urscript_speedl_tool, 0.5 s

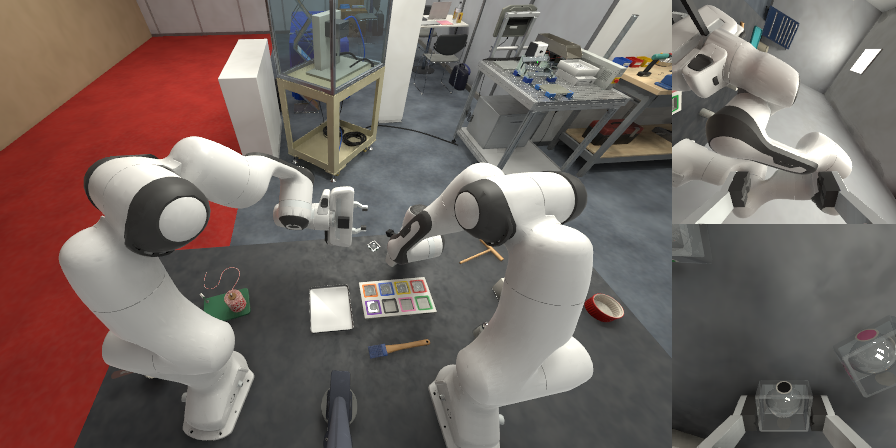R 281 895 590, 0 100 0, 79 0 62, 39. L 89 621 558, 100 0 -5, 2 -90 44, 56. Camera 1730, 0 76 65, 100 0 0

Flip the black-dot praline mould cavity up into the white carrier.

speedl(in_tool([-0.001, -0.001, -0.048, 0.27, 0.06, -0.04]), a=5) # right
rq_move(255) # right
speedl(in_tool([0.000, 0.000, 0.004, 0.00, 0.00, 0.00]), a=5) # left
rq_move(76) # left
